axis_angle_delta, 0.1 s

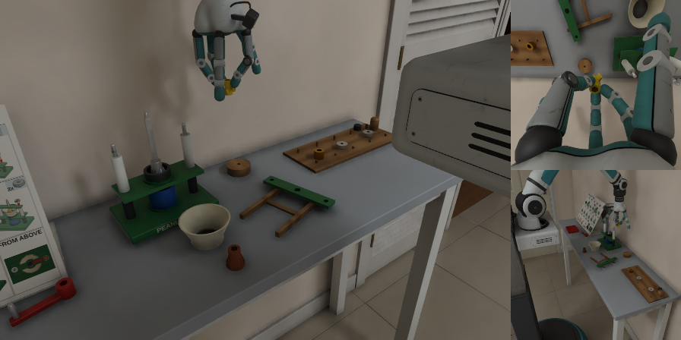R 604 130 1101, 0 0 -100, 81 59 0, 14, tips 0 -15 146, 100 -32 140, 8 11 147, -9 13 147, -90 -29 145. Base. Camera -6 458 1288, 74 -46 -49, -55 -83 -4

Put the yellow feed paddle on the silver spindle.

position: 0.4 5.6 1.6; rotation: 0.12 0.21 0.97 2.1; gripper: 0.0; thumb: 0.0 0.7 -0.4; index: 0.0 0.0 0.0; middle: -0.2 -0.4 -0.2; ring: 0.3 -0.5 -0.3; little: 0.0 0.0 0.0
base: 0.0 0.0 0.0
